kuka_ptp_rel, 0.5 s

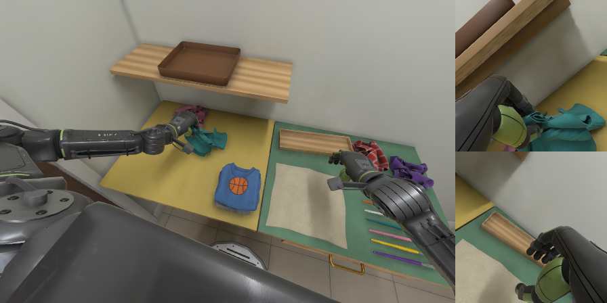R joints 20 52 -35 129 19 -66 46, 460 -203 191, 26 4 -96, 95 16 26, 48, tips 15 15 124, 21 78 126, 4 78 125, -13 79 122, -28 81 110. L joints 45 75 -79 117 -16 -38 97, 495 307 163, 48 -5 -88, -87 8 -48, 3, tips 15 -29 124, 19 -47 124, 4 -47 125, -13 -47 122, -28 -90 109. Torso joints 458. Base. Head 20 55. Camera 90 26 677, 54 20 -82, 34 -94 0

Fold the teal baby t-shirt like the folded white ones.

R: GRIP(47.7)
L: PTP_REL {A1 3.60, A2 10.62, A3 -0.12, A4 5.19, A5 14.82, A6 5.60, A7 -9.26}
L: GRIP(0.0)
